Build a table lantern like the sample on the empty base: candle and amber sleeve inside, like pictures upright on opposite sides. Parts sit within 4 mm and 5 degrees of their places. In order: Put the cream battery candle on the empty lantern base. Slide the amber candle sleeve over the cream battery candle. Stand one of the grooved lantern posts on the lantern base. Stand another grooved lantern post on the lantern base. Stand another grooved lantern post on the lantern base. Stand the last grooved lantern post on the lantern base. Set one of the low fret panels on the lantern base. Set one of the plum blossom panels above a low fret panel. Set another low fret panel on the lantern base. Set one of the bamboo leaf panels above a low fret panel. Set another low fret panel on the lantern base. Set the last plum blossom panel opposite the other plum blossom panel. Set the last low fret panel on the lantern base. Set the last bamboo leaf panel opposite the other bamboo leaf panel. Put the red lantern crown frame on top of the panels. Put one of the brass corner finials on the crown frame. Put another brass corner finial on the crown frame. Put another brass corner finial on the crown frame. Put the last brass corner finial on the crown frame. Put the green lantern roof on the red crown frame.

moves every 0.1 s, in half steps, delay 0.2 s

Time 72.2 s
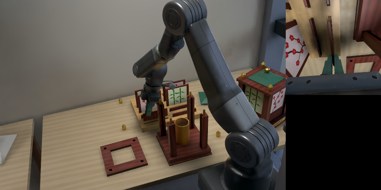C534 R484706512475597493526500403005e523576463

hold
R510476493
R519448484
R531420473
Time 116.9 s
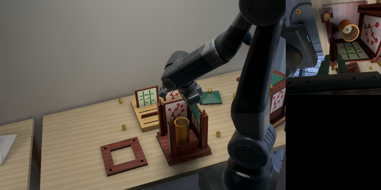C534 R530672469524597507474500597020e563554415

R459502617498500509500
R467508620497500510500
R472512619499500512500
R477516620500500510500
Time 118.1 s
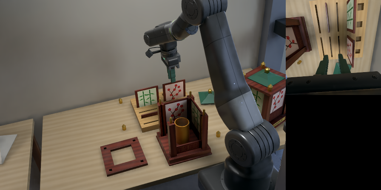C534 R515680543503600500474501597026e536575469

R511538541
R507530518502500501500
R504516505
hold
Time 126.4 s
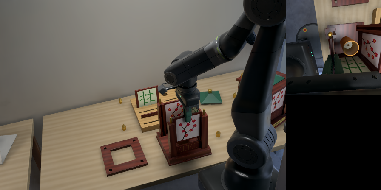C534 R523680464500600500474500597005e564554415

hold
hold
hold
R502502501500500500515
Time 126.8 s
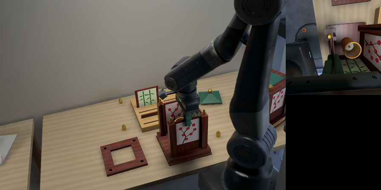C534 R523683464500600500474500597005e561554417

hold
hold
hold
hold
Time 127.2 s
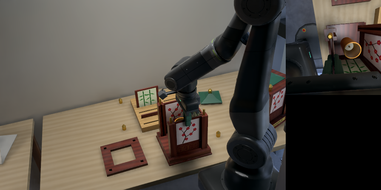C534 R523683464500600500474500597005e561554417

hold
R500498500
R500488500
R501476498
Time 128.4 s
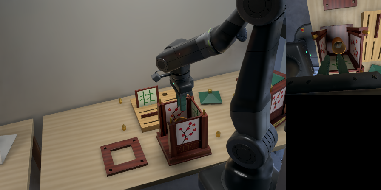C534 R515670482504600501474500597026e558555420

R460510610503500490500
R461520608504500488500
R463532605506500489500
R464546598506500489500
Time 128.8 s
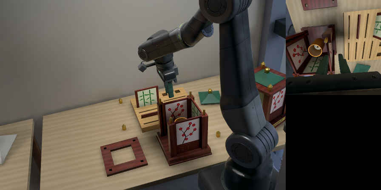C534 R507672503512599502474501597026e541560438

R469564587504500491500
R473580575504500491500
R481594556504500491500
R488602536504500491500
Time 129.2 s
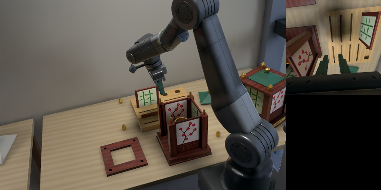C534 R500685523519598504475501597026e526572457

R494594518503500492500
R498578506
R500556500
R503536500
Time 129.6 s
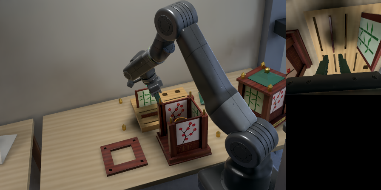C534 R498705528525597506475501597026e515584468

R501516498
hold
hold
hold
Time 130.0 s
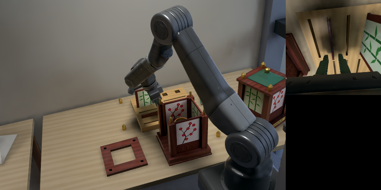C534 R498710528525597506475500597026e514586470

hold
hold
R504498498
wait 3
R502512497501500498500
R502524497
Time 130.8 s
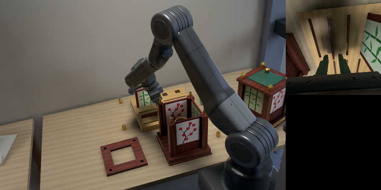C534 R498710528525597506475500597026e514586469

R501526498
R501518498
R502510497
R501502498
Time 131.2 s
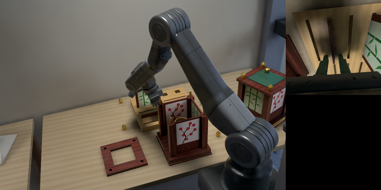C534 R498715528525597506475500597026e512589471

hold
R502498501500500500474
R503498500
hold
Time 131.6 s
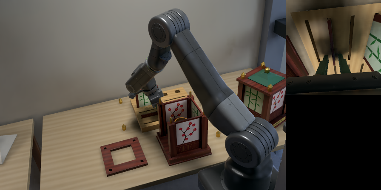C534 R498716528525596506475500597026e511589471

R501498498
hold
hold
R501496498
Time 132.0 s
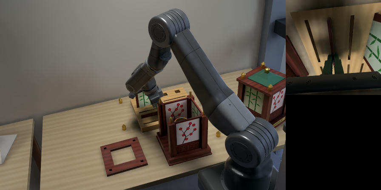C534 R498716528526596506475500597005e512589471

R501482498
R501466498
R501454498
R503452500
R503468500
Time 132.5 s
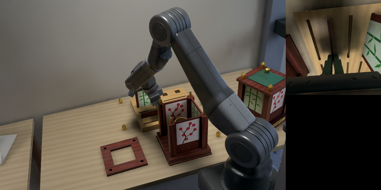C534 R498711528525596506475500597005e514586469

R501488498
hold
hold
R488484486500502500500
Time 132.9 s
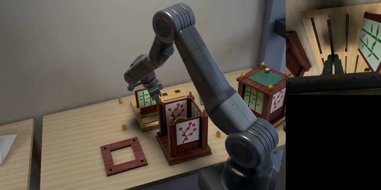C534 R498706528525596506475500597005e515584467

R472468471500508500500
R457450447502524501500
R451438428500542500500
R460428414500560500500
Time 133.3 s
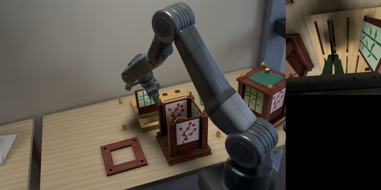C534 R494702524526596505480500598005e515580462

R470424407499572502500
R484420402499576502500
R495420401497578500500
R508420400497578500500
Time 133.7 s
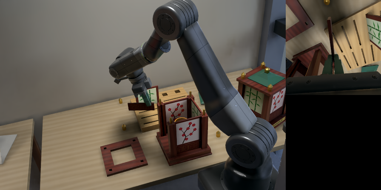C534 R486686505525597494525499597005e519572450

R521422403497578500500
R535426404498578499500
R547432408498576499500
R560442417497564500500
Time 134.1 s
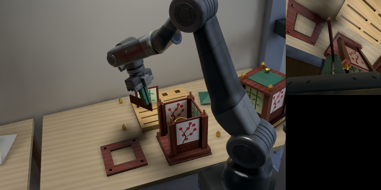C534 R488669484517597481574500567005e534562436

R569458432497550500500
R563486453500532500500
R549512472500516500500
R527528488498506499500
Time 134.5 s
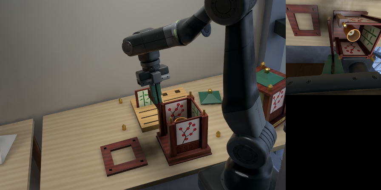C534 R501659468508597475595500530005e553556423

R510534497
R502532501
R502526501
R502520501
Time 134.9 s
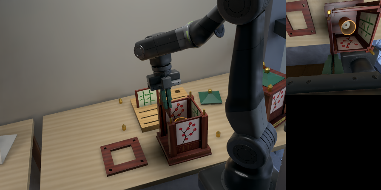C534 R506665466507596474597500526005e552556424

R503514500
R501508498
hold
hold
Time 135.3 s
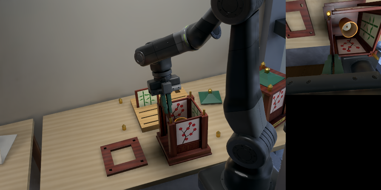C534 R506669466507596474597500526005e550556425

hold
R502520501
R502546501
R502568501
R502582501
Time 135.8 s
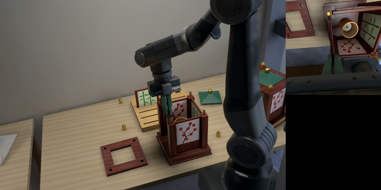C534 R506673466507596474597500526005e547557427

R500588500
R500588500
R502584501
R502578501
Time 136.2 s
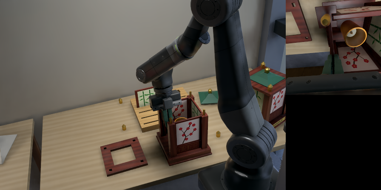C534 R506690466507596474597500526005e535562437

R502562501
R503546500
R503532500
R501520498
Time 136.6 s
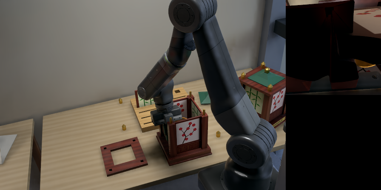C534 R506706466507596474597500526005e524568445

R500510500
hold
hold
R501502498500500500515
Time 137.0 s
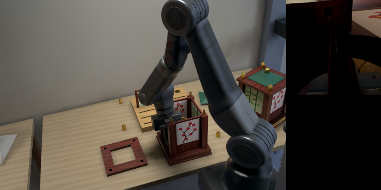C534 R506710466507596474597500526005e522569446

hold
hold
hold
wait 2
R502486501
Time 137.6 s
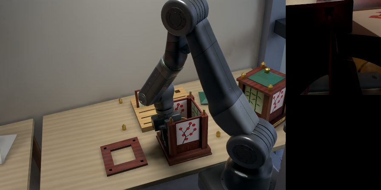C534 R506710466507596474597500526020e521570447

R502466501
R503444500
R501426498
R501414498
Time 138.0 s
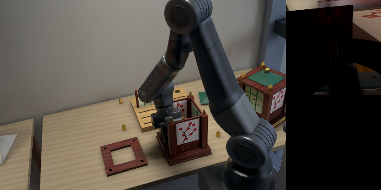C534 R506704466507596475597500526020e527566443

R501408498
R503408500
R503408500
R500410510500496500500
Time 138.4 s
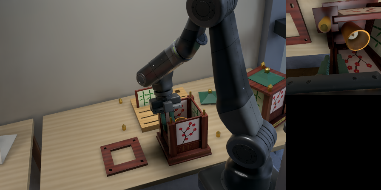C534 R506684466507597475597500526020e541559432

R494412531502488501500
R485432564504472501506
R477462600508452503500
R470492625509434504500
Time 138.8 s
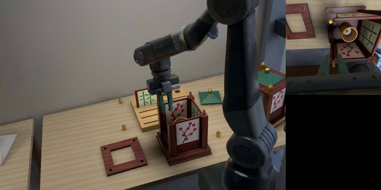C534 R503665476509597479592500540020e548557428

R470510633510426507500
R468522631510424510500
R468528629510422510500
R468532626509422512500
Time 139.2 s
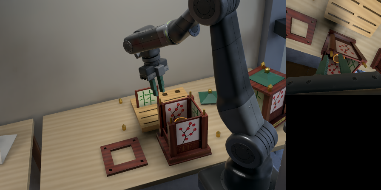C534 R497667500512599489563501577026e536562441

R468536626508422513500
R467544623505424514500
R468550619503426512500
R472556607502436511500
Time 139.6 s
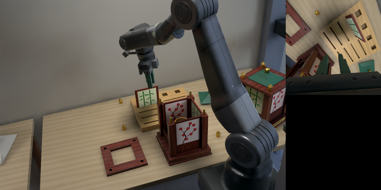C534 R489674527506600498511501599026e527572458

R478558586501456508500
R485554559502474507500
R493544530502488504500
R497528510
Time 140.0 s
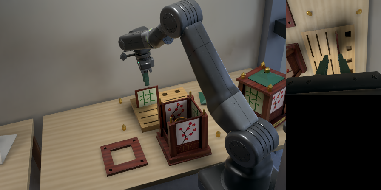C534 R484686546501600499476501597026e520584472

R500512503
hold
hold
hold
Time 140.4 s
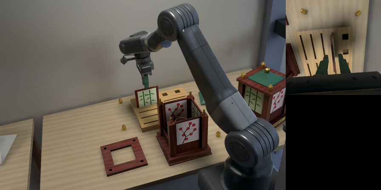C534 R484690548500600500475500597026e519586475

R502520497
R502540497
R501544498
R501532498
R502516497
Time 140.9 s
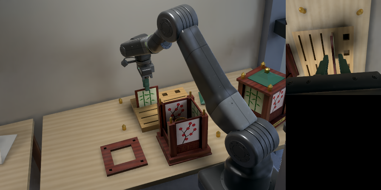C534 R484696548500600500475500597026e518589476

hold
R501498498
R501498498500500500474
hold
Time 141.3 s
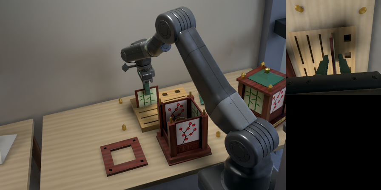C534 R484699547500600500475500597026e517590477

hold
hold
hold
hold
R501496498
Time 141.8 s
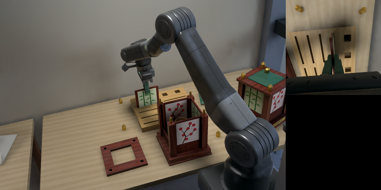C534 R484699547500600500475500597005e517590477

R501482498
R501466498
R501454498
R501452498
R503466500
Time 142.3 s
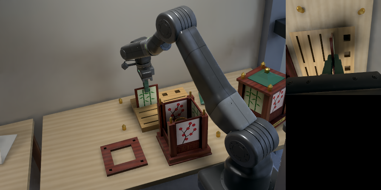C534 R484695547500600500475500597005e518587475

hold
hold
R501500498
R502494497
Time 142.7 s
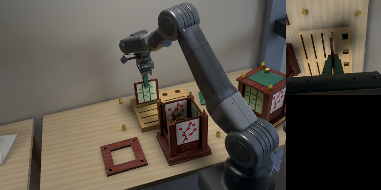C534 R484689547500600500475500597005e519586474

R508476493502502501500
R516454485502506501500
R529432465500518500500
R539420445498534499500
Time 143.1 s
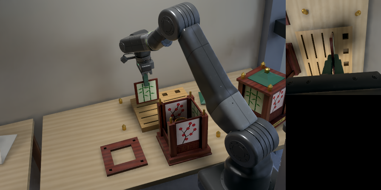C534 R485686547500600500476499597005e522583471

R544416428500550500500
R543418420500560500500
R541422413498566499500
R536426409497568500500
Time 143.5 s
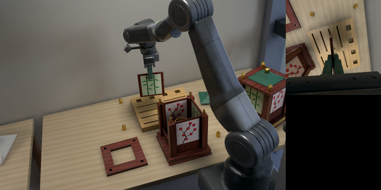C534 R493669534499600501505499600005e532569456

R534430405499568502500
R529432402498568499500
R524434398498568499500
R521438396498566499500
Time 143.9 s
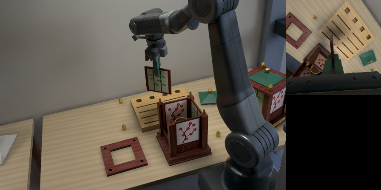C534 R501654515499600501553500585005e545559437

R516442392500566500500
R509450392499564502500
R501470396497552500500
R494492408498536499500
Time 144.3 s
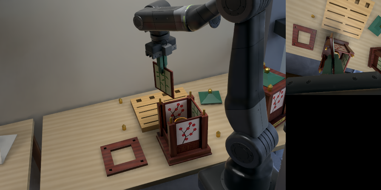C534 R505641492500600502587499549005e560555419

R491520438498522499500
R493542467499512502500
R494548488
R498540496
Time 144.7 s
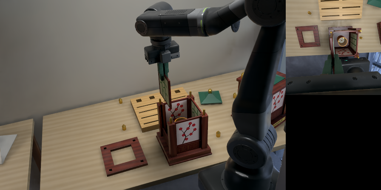C534 R504642476500600501596499527005e566554413

R500530500
R502524501
R502520501
R500516500
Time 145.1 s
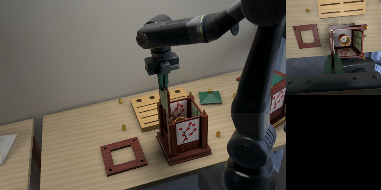C534 R503650475500600501597500526005e564554415

hold
R501502498
hold
hold
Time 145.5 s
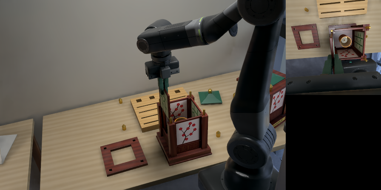C534 R503653475500600501597500526005e563554415

hold
hold
R502500501
R500500503
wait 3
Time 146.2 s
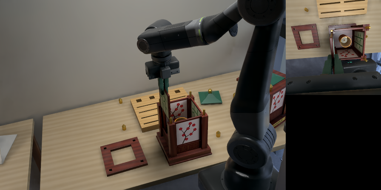C534 R503653475500600501597500526005e563554416

R501520498
R501544498
R499564502
R500576503
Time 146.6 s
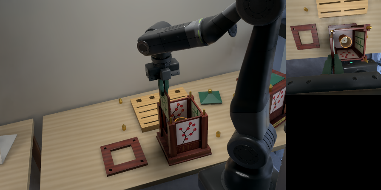C534 R503657475500600501597500526005e561555417

R502582501
R500578500
R500564500
R502548501
